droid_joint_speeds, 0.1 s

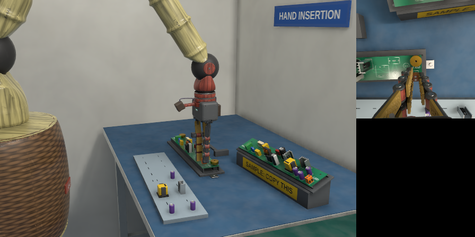R joints -9 28 34 86 0 33 -4, 605 94 58, -1 -1 -100, 24 -97 0, 11. Torso joints 266. Base. Camera 450 -993 466, 7 97 -25, 100 -7 -2

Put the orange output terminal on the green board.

[0.02, 0.04, 0.01, -0.02, 0.00, -0.03, -0.02, 0.95, 0.000, 0.000, 0.000, 0.00]
